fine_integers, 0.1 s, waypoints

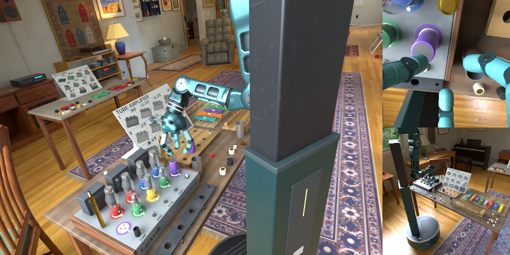R 253 171 157, 0 1 -100, 12 -99 -1, 45, tips 0 -32 152, 26 15 152, -26 15 152. Base. Camera -458 447 627, 80 -39 -45, -49 -86 -12
25301,17078,15737,-31295,-1937,-82,4492,0,-3151,15184,2644,1527,15212,-2619,1512,15200,0,0,0

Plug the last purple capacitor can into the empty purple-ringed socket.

28853,10348,15840,-31116,-4160,-73,4867,0,-3272,15237,2830,1630,15236,-2791,1649,15231,-3,-3,1
